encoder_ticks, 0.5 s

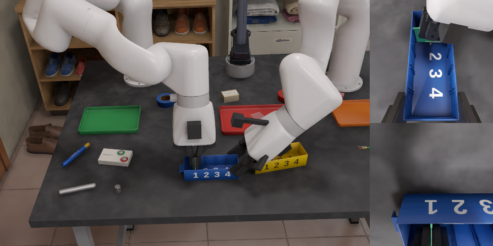R joints 133 -64 -100 127 -89 63 -105, 511 -112 922, 25 3 -97, -11 99 0, 0. L joints 38 28 -9 122 91 39 -133, 501 -6 919, 8 -70 -71, -99 -12 0, 51. Camera 1270 -36 1616, -79 -10 -60, -10 99 -4
3566,1316,913,3493,1031,2762,852,0,2477,2362,1940,3433,3086,2486,533,51

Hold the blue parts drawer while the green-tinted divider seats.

3566,1313,910,3491,1033,2761,849,15,2477,2362,1941,3433,3086,2486,533,42
